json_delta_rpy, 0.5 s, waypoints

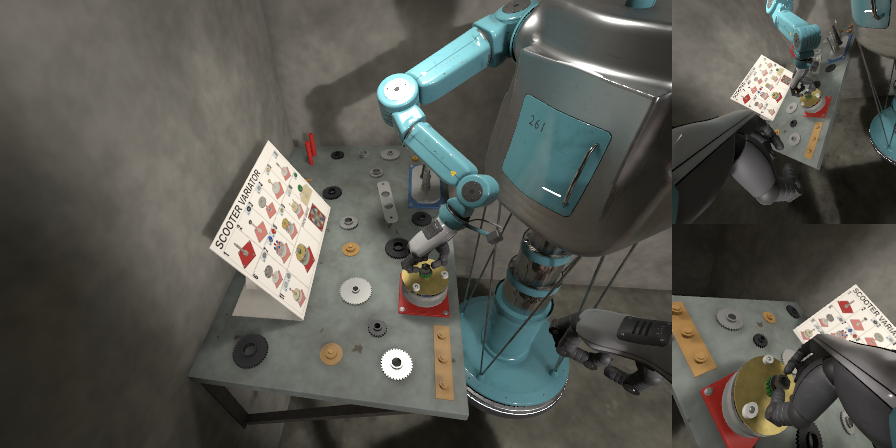R 392 5 101, 1 0 -100, 99 -17 1, 15, tips 17 26 107, 17 67 108, 7 44 67. L 373 350 283, 0 0 -100, -42 91 0, 14, tips 17 -27 106, 17 -68 108, 6 -44 74. Base. Camera 692 438 757, -18 -71 -69, -93 35 -12

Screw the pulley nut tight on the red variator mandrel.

{"right": {"position": {"x": 1.1, "y": 1.7, "z": -0.2}, "rotation": {"roll": 0.0, "pitch": 0.1, "yaw": 58.5}, "grip": 0.15, "thumb": {"thumb_x": -0.1, "thumb_y": -0.3, "thumb_z": 0.0}, "index": {"index_x": 0.0, "index_y": 0.9, "index_z": -0.2}, "middle": {"middle_x": -1.0, "middle_y": -0.6, "middle_z": 6.7}}, "left": {"position": {"x": 0.1, "y": -0.2, "z": 0.0}, "thumb": {"thumb_x": -0.7, "thumb_y": 0.2, "thumb_z": 0.1}, "index": {"index_x": 0.0, "index_y": 0.2, "index_z": -0.1}, "middle": {"middle_x": 0.0, "middle_y": -0.2, "middle_z": -0.1}}, "base": {"forward": 0.1, "left": 0.1, "turn_left": 0.0}}
